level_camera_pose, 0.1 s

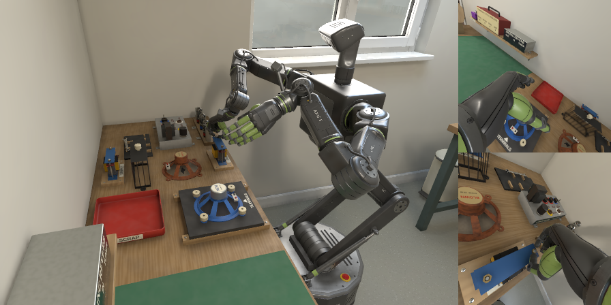R -44 610 1219, 1 100 1, -81 0 59, 7, tips 17 31 106, 18 63 108, 7 43 74, -10 41 64, -22 39 57. L 22 376 836, -77 56 31, 36 -1 93, 96, tips 15 12 123, 21 -106 124, 4 -106 125, -13 -107 122, -28 -104 102. Base. Camera 698, 1 49 87, 100 -2 0
R489652555501600501419500559007t500500500i500500500m500500500r500500500l500500500 L506594459423556531536499593096t500500500i500500500m500500500r500500500l500500500 B500500500

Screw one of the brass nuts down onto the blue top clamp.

R489652555500600500401500517007i500500499r500500501l500500502
